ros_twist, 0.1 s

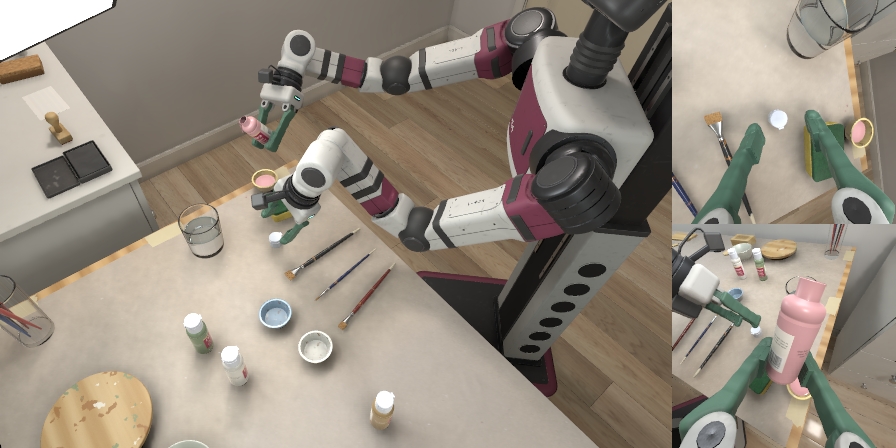R 612 -15 150, 23 78 -58, 83 -47 -29, 24. L 561 136 70, 43 -7 -90, 67 -64 37, 52. Camera 381 719 819, 7 -62 -78, -99 -12 1

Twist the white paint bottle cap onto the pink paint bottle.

right_twist: {linear: {x: 0.000, y: 0.000, z: 0.000}, angular: {x: 0.00, y: 0.00, z: 0.00}}
right_gripper: {position: 0.017}
left_twist: {linear: {x: 0.001, y: 0.003, z: -0.011}, angular: {x: 0.02, y: 0.01, z: 0.03}}
left_gripper: {position: 0.052}
